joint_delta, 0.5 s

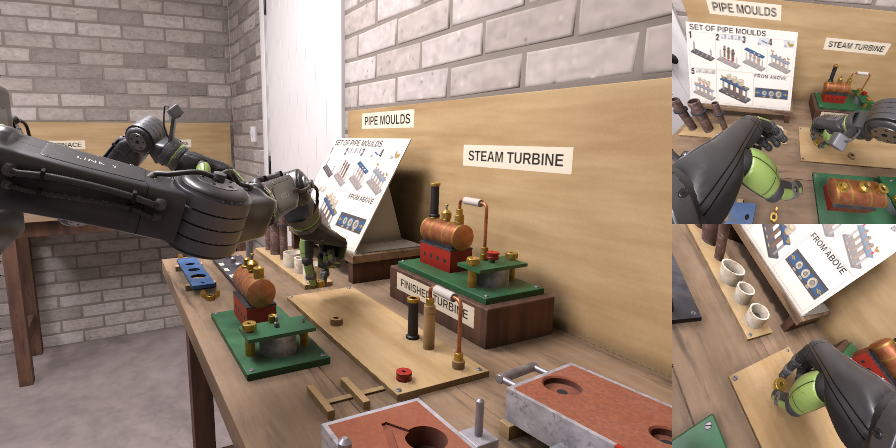R joints 71 5 -77 62 51 -57 28, 609 74 904, 0 0 -100, 85 53 0, 8, tips 15 30 124, 15 62 126, 7 44 69, -10 40 61, -21 39 55. L joints 30 54 -17 134 49 -79 84, 457 190 1058, 23 -60 -77, -93 -36 0, 62, tips 15 -8 124, 21 -85 125, 4 -86 126, -13 -86 122, -28 -88 109. Torso joints 441. Camera 252 -819 1196, 40 90 -18, 91 -41 -1

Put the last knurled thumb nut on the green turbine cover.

R495720522769580459451492t501509498i501491498m500500495r500501498l500502497 L499501501499501501499500t500500500i500500500m500499500r500499500l500501500
